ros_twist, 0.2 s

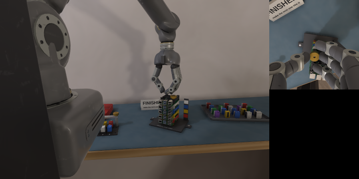R 483 -308 152, 0 0 -100, -42 -91 0, 19, tips 0 -21 174, 30 10 175, 0 21 179, -30 8 175. Base. Camera -194 -197 310, 97 5 -23, 5 -100 -4

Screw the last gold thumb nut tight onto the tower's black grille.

twist: {linear: {x: -0.002, y: 0.000, z: 0.001}, angular: {x: 0.00, y: -0.01, z: -2.20}}
gripper: {position: 0.004}
thumb: {thumb_x: 0.000, thumb_y: 0.000, thumb_z: 0.000}
index: {index_x: 0.000, index_y: 0.000, index_z: 0.000}
middle: {middle_x: 0.000, middle_y: 0.000, middle_z: 0.000}
ring: {ring_x: 0.000, ring_y: 0.000, ring_z: 0.000}
cmd_vel: {linear: {x: 0.000, y: 0.000}, angular: {z: 0.00}}
